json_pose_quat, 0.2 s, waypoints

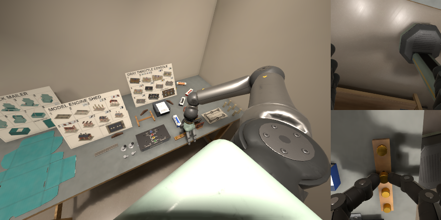R 362 -391 40, 0 -2 -100, -99 16 0, 8, tips 0 -16 144, 23 78 145, 0 9 146, -23 80 145. L 317 483 384, 0 0 -100, 0 -100 0, 126, tips 0 76 145, 23 -74 147, 0 -74 147, -23 -74 147. Base. Head -34 49. Camera 117 -45 741, 54 -37 -75, -57 -82 0
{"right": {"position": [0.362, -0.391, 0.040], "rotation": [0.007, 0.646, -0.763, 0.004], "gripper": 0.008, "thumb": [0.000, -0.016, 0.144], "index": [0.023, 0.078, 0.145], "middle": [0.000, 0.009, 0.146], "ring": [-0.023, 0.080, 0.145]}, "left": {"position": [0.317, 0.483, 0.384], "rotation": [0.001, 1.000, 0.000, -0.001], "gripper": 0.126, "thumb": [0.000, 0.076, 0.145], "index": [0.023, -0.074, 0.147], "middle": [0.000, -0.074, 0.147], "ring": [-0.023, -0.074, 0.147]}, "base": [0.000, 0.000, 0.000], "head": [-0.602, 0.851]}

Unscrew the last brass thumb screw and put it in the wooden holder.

{"right": {"position": [0.362, -0.391, 0.037], "gripper": 0.000, "thumb": [0.000, -0.007, 0.140], "middle": [0.000, -0.008, 0.138], "ring": [-0.023, 0.079, 0.145]}}
